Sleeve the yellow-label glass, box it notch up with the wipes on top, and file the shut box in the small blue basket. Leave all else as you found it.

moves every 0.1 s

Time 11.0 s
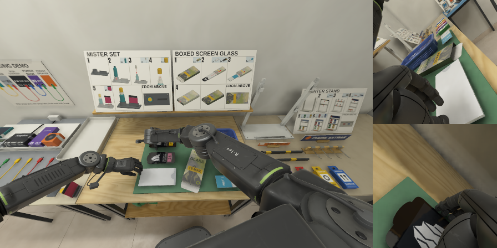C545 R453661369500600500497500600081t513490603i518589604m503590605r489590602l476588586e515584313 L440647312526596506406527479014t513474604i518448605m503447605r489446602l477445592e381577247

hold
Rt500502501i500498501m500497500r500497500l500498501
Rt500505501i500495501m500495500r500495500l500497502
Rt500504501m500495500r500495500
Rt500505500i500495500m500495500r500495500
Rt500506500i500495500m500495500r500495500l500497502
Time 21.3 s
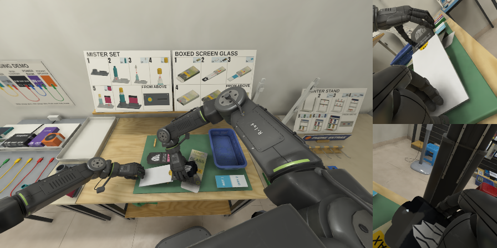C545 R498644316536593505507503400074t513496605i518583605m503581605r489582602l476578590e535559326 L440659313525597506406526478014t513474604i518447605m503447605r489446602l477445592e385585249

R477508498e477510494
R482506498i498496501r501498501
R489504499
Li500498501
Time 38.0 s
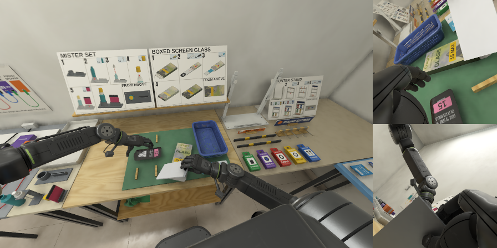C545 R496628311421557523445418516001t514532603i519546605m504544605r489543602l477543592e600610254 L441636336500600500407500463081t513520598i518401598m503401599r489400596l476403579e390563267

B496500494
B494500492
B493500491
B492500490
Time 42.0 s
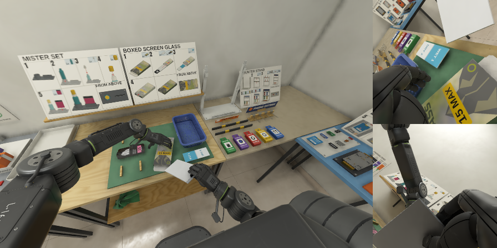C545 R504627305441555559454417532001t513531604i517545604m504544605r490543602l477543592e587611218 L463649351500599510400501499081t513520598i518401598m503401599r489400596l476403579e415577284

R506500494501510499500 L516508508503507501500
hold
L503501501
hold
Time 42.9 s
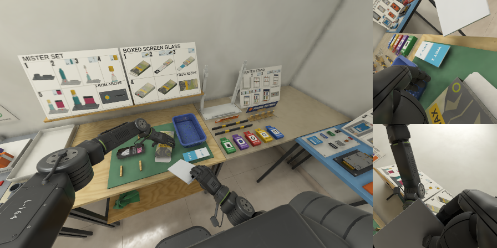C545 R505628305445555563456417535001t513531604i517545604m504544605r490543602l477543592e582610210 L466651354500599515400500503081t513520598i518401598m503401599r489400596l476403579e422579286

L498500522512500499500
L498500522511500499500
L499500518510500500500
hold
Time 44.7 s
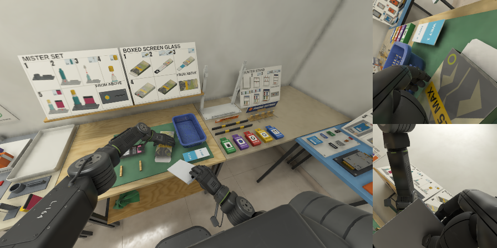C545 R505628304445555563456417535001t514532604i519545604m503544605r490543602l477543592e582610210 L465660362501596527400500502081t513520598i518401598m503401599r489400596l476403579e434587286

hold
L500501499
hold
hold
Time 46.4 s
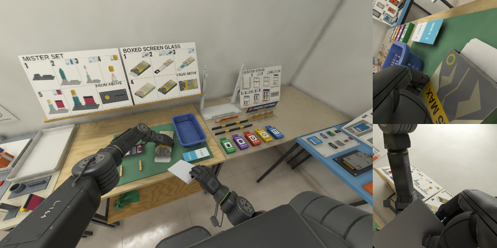C545 R505628305445555563456417535001t513531604i518546604m503544605r490543602l477543592e582610210 L465661362501596527400500502081t513513602i518407602m503409604r489408602l477415587e437587287

Lt500490503r500503501
hold
hold
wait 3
Le501506498
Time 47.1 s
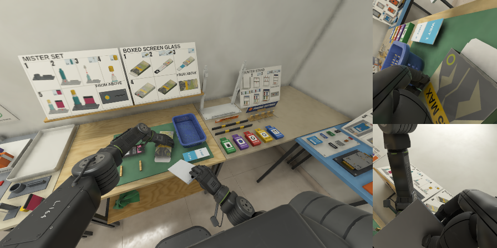C545 R505628305445555563456417535001t513531604i518545605m503544605r490543602l477543592e582610210 L465661362501596527400500502081t512514602i518407602m503409604r489409602l477415587e437587287

hold
Le502509496
hold
R500501500501500500500 L499500497500498500500
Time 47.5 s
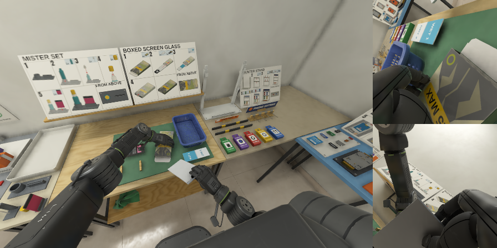C545 R505627305445555563456417535001t513531604i518545605m503544605r490543602l477543592e582610210 L465660362501596527400500502081t512514602i518407602m503409604r489409602l477415587e437589286

R499503501 L499500495500494500500e480514488
R498509503502500499500e495505504 L499500492500488500500
R496514504502499498500e493508506 L500500488501483500500
R496516505503499497500e492509507 L500500484501478500500t504489504r500502500
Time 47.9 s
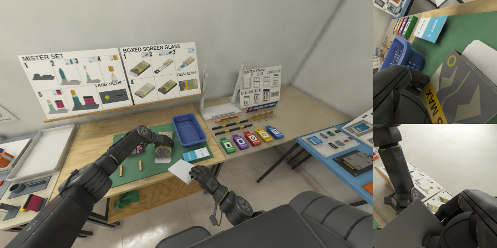C545 R505630306445555563455417533001t513531604i518545605m503544605r490543602l477543592e580611211 L464660360497596527400499490081t510513602i518408603m503409604r489408602l477415587e429593281

R496515505 L501501481501475500500
L502501479500474499500
R499505502501500499500 L503501479500473499500e471511477
L503501479500473498500t506489504i500504502r500502501
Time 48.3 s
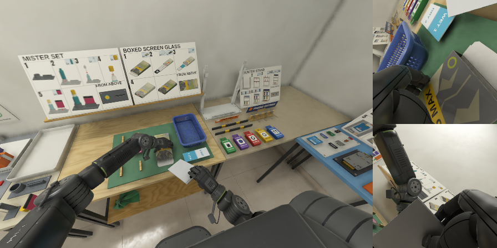C545 R504633307446555564453417531001t513531604i518545605m503544605r490543602l477543592e578613212 L464660355489596525407499464081t511514602i517408603m503408604r489408601l477415587e417597274

L503501480500473499500
R500500499 L502501481500474499500
L502501482501475499500t507489504i500506502r499504501
L501501485501479499500
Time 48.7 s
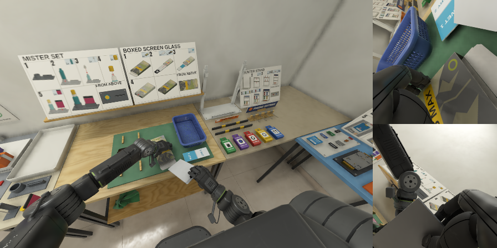C545 R504634307446555564453417531001t513531604i518545605m503544605r490543602l477543592e578614212 L465660349483596521420499440081t511515602i517407603m503408604r489407601l477415587e412600268

Rt499513495i498491495 L501501489501485499500
Li500503501
L500501496500495500500
hold
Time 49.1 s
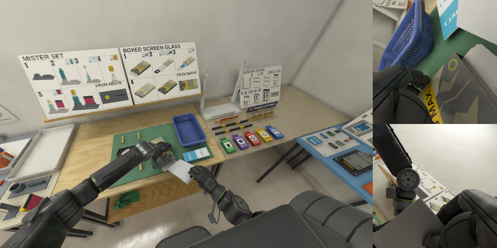C545 R504634307446555564453417531001t513532604i516546604m503544605r490543602l477543592e578614212 L465660347481596520426499433081t512514602i517408603m503408604r488407601l477415587e412603266

hold
hold
hold
L501501498501497499500
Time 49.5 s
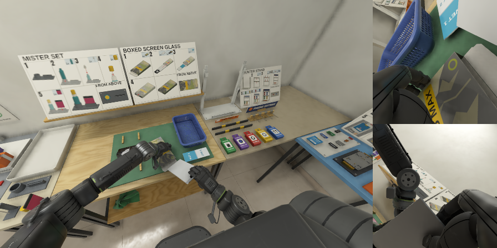C545 R504634307446555564453417531001t513532604i516546604m503544605r490543602l477543592e578614212 L465660347481596520426499433081t512514602i517408603m503408604r488407601l477415587e412603266

L502501497501495499500
L503501495501491499500
L504501494500489500500
L505501494500488500500
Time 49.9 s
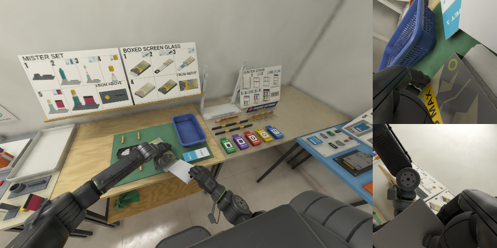C545 R504634307446555564453417531001t513532604i516546604m503544605r490543602l477543592e578614212 L465660347480596519431500428081t512514602i517408603m503408604r488407601l477415587e413605264

L504501495500490500500
hold
hold
Li500502501m499504501r501504501
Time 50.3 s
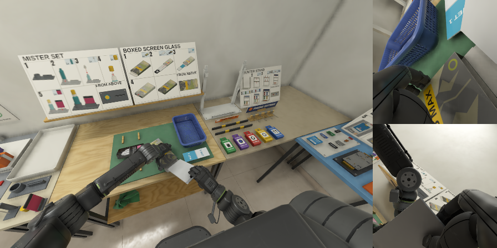C545 R504634307446555564453417531001t513532604i516546604m503544605r490543602l477543592e578614212 L466660346478596517437499423081t512514602i517407603m503408604r489407601l477415587e414606264

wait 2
R498503501
R496507503501499500500
R494512507
R492516509501499500500
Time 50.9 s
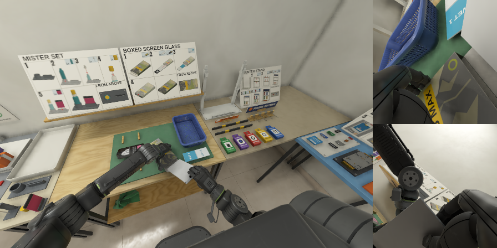C545 R503635308446554564453417530001t513532604i516546604m503544605r490543602l477543592e577615213 L466660346478596517437499423081t512514602i517407602m503408604r489407601l477415587e414606264

R491515510
R491514509501500501500
R492512507502500502500
R493512506503500503500
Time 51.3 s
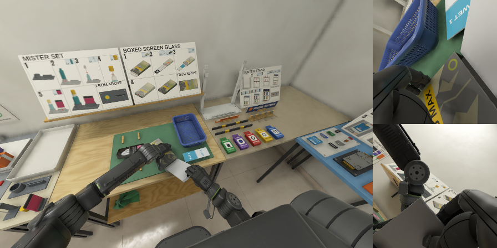C545 R500640311445553565453416529001t513532604i516546604m503544605r490543602l477543592e571618215 L466660346478596517437499423081t512514602i517407602m503408604r489407601l477415587e414606263

R495514505504500504500
R495517505505500505500e475509503
R496519504506500506500
R496521504507500506500
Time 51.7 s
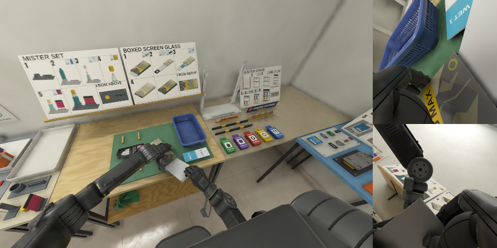C545 R499644313443548566457413526001t513532604i516546604m503544605r490542602l477543592e564621216 L466660346478596517437499423081t512514602i517407602m503408604r489407601l477415587e414606263

R495522505506500506500
R494522506506500505500
R491520508504500504500e484510518
R490519510503500503500e488510521
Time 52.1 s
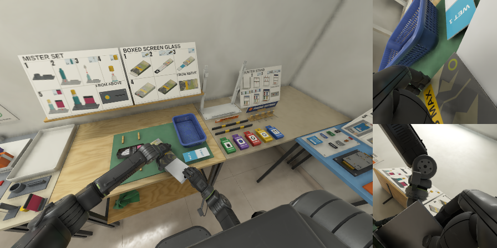C545 R497651315440539570463409519001t513531604i516545604m503544605r490542602l477543592e556624219 L466660346478596517437499423081t512514602i517407602m503408604r489407601l477415587e414606263

R487517513503500502500e491510524
R485515516503500502500e489510526
R484514517503500503500e489510528
R484514516504500504500e490509530
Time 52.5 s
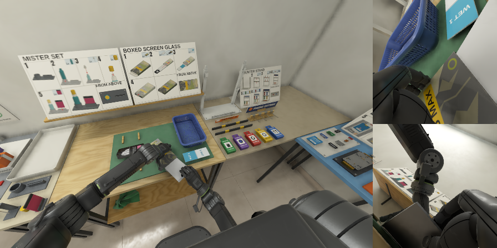C545 R492656320439535571466407516001t513531604i516545603m503544605r490542602l477543592e553627227 L466660346478596517437499422081t513514602i517407602m502408604r489407601l477415587e414607263

R488513513505500505500e492508528
R491511509505500504500e494506524 Lt502489503i500504501
R495507505503500503500t499513495i501492497
hold
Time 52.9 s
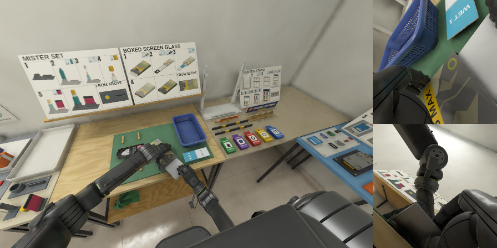C545 R489660323437528573470405511001t513531604i517545603m503544605r490542602l477543592e550629235 L466660345478596517437499422081t513513602i517408603m502408604r489407601l477415587e414607263

hold
hold
Ri499493497
Lt501491503m501504501r500504501
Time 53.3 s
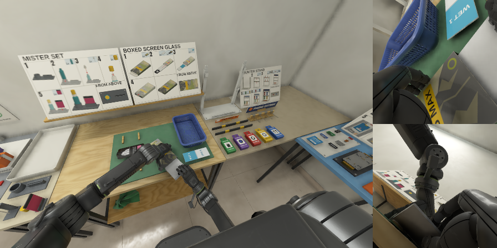C545 R489660323437528573471405511001t513531604i518545604m503544605r490542602l477543592e550630235 L466660346478596517437499422081t513513602i517408602m502408604r489407601l477415587e414607263

Rt499511496i499495498m500498499r500499500
Rt500504499i500498500m500499500r500499500
Rt500499500i501500500m500501500r500501500l500501500
Rt500499500i501501500m500502500r500502500l500502500
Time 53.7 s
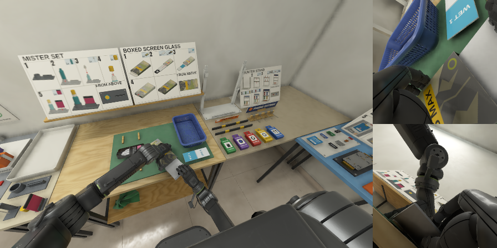C545 R489660323437528573471405511003t513529605i518546604m503544605r490542602l477543592e550630235 L466660346478596517437499422081t513514602i517408602m503408604r489407601l477415587e414607263

Rt500498500i500502500m500502500r500503500l500503500
Rt500498500i500503500m500503500r500503500l500503500
Rt500495500i500507500m500507500r500507500l500505500
Rt500490500i500513501m500510500r500517500l500517500
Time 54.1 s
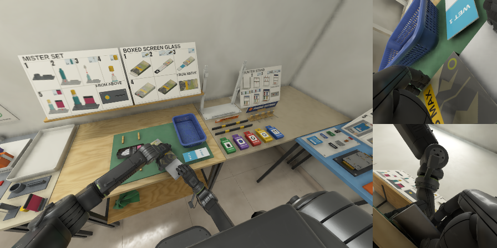C545 R489660323437528573471405511010t513526605i518549604m503548605r490546602l477547592e550630235 L466660346478596517437499422081t513514602i517408602m503408604r489407601l477415587e414607263

Rt500486500i500518501m500514500r500520500l500521500 Lt500490503i501502501r500503501
Rt500481500i499520501m500517500r500521500l500519500
Rt500473499i499520500m500518500r500515501l500518498
Rt500469498i499515500m500519500r500516500l501513498
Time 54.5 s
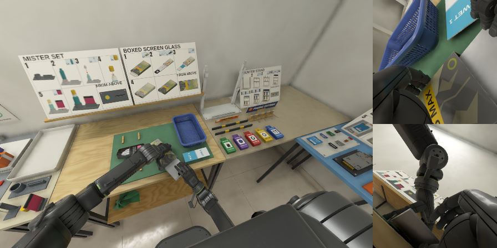C545 R488659324437527573471405511037t513520604i518571606m503567605r489569603l476570592e550630235 L466660346478596517437499422081t512513602i518407602m503408604r489407601l477415587e414607264

R501503500500500500500t500465496i500508500l501509498
Rt500463494
Rt501461492l500503499
Rt501459490
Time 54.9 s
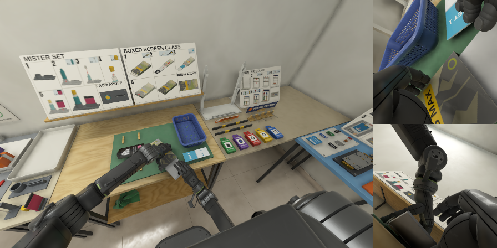C545 R488658324437527573471405510052t513515606i518579605m503579605r489580602l477578590e550630236 L466660346478596517437500422081t512513602i518407602m503408604r489407600l477415587e414607264

Rt501457489
Rt500457489
Rt501458489
R504508499t502458489
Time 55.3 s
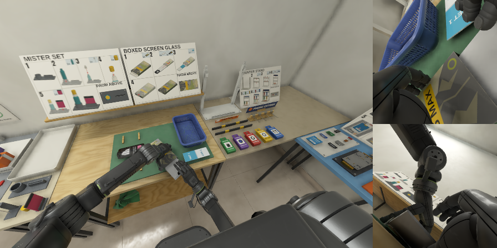C545 R488658324437527573472405510052t513515607i518579605m503580605r489580602l477581589e550630236 L466660346478596517437500422081t512513602i518407602m503408604r489407600l477415587e414607264

R507508496t503458489
R513507489t503458489
R519507482t503457489
R524505479498499497500e511494478
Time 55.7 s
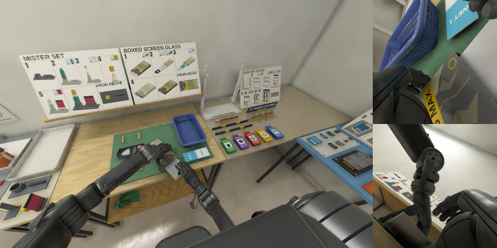C545 R491658322437526573472405509052t513515607i518579605m503580605r489580602l477581589e552629233 L466660346478596517437500422081t512513602i518407602m503408604r489407600l477415587e415607264

R525504481496497494500t504458489
R523497492494494490500t501474492
R521490500492491486500t497512503
R520486505490489483500t496518505
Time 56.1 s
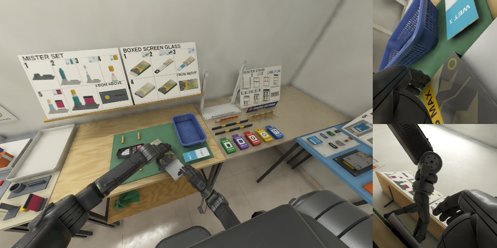C545 R498659318436536568462408513081t516480600i518579605m503580605r489580602l477581589e560627228 L466660346478596517437500422081t512514602i518408603m503408604r489407601l477415587e414607263

R519484509489489482500t497518505e557488513
R518483511488488481500e563485525
R518482512488488481500e569479538 Lt502491503i499503501m500503500r501504501
R517482513488488480500t500502500e576470555
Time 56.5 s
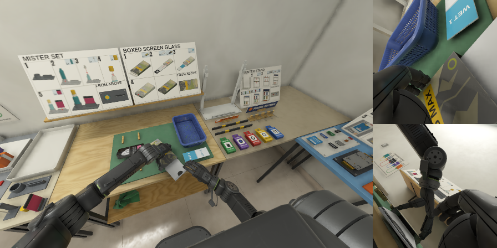C545 R503655320437554556445418518069t513498604i518579605m503580605r489580602l477581589e579623234 L466660346478596517437499422081t512514602i518408603m503408604r489407601l477415587e414607263

R517483513489488480500e577459569
R516483512488488480500e572446582
R516483512488487480500e562434590
R516484512488487480500e548425593 Li500502501r500502501
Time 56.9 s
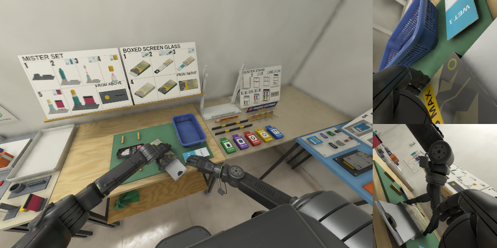C545 R508650324445575537425436518068t513499604i518579605m503580605r489580602l477581589e601609257 L466660345478596517437499422081t512514602i517408603m503408604r489408601l477415587e414607263

R518485512488487480500
R520485513488488479500
R521485514487488479500 Lr500503501
R522485514487489479500
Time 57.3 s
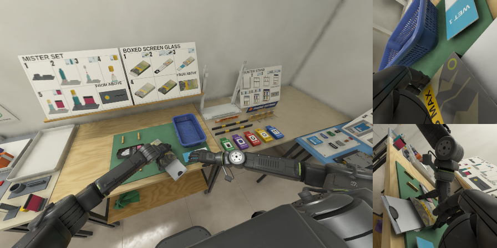C545 R513646327459589520411456513068t513499604i518579605m503580605r489580602l477581589e609586283 L466660345478596517437499422081t512515602i517408603m503408604r489407601l477415587e414607263

R520485514487489479500
R516487513488492480500
R511490512489497482500
R505495511491506487500
